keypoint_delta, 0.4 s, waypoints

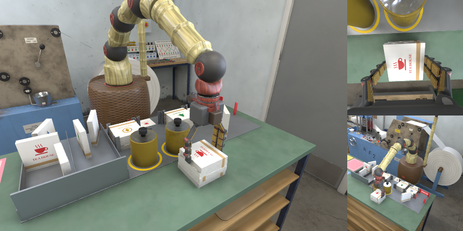R 98 380 511, 0 100 0, 85 0 53, 106. Base. Camera 456, 0 43 90, 100 -1 0

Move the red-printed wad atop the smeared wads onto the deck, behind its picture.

R500491499508500506491501496 B500500500
